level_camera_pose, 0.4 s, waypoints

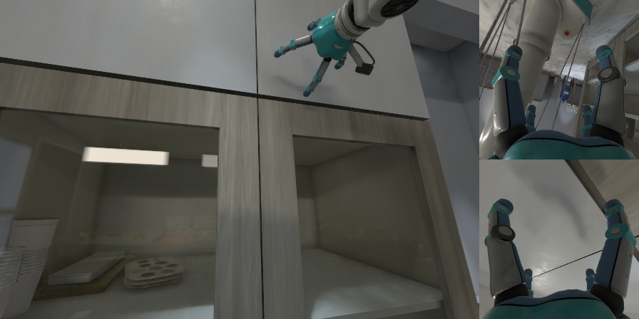R 169 -348 391, -21 -23 95, -97 -2 -22, 126, tips 0 -82 117, 81 0 118, 0 81 118, -81 0 118. L -290 672 -61, 72 69 6, -66 66 36, 126, tips 0 73 123, 73 0 123, 0 -73 123, -73 0 123. Base. Head 15 -14. Camera 1360, 0 -24 97, 100 0 0
R542413348479477595403498478126t500500500i500500500m500500500r500500500 L428668235572569506434566536126t500500500i500500500m500500500r500500500 B500500500 E500500

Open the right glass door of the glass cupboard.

R542412347477476594403500477126 E500501
